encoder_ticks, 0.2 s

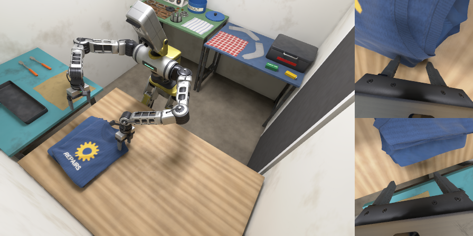R joints 102 39 -94 91 89 -85 -39, 530 -181 941, 24 0 -97, 97 1 24, 100. L joints 94 35 -105 94 77 -70 -25, 525 152 817, 27 1 -96, -96 -4 -27, 68. Torso joints 315. Base. Camera 829 663 1841, -52 -30 -80, -59 81 8
3213,2496,983,3086,3058,1076,1607,100,3114,2451,859,3121,2929,1251,1759,68,315,0,0,2048

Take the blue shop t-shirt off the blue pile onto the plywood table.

3213,2495,983,3086,3058,1075,1607,100,3103,2430,865,3068,2969,1239,1715,71,315,0,0,2048
